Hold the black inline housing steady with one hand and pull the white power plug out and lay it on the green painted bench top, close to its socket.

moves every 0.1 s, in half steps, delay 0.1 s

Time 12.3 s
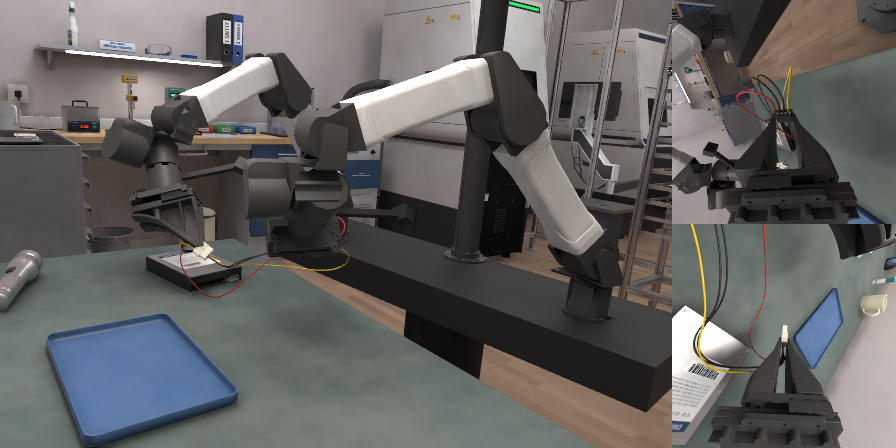C513 R450559443529572437491437423007 L493557443477563575517578440022

R519496400484518535500 L475530395429492535500
R523490401481520532500 L475530392429492532500
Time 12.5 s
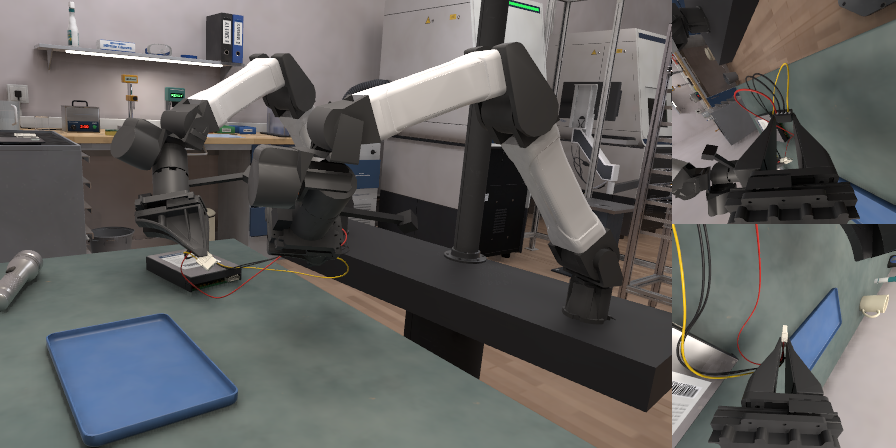C513 R452561437523573436494436424007 L493559438472570566513570430022

R527480400477520531500 L476524388429488532500
R529474401476522529500 L477516383430486531500
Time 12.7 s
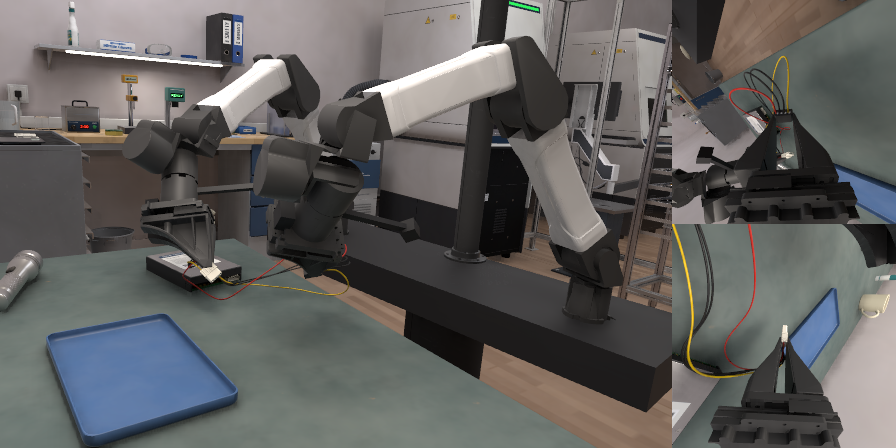C513 R455563431518574435496434425007 L493562432467577555511561421022

R530482403476522526500 L478508379430484531500
R535494407477522522500 L478500376430482531500
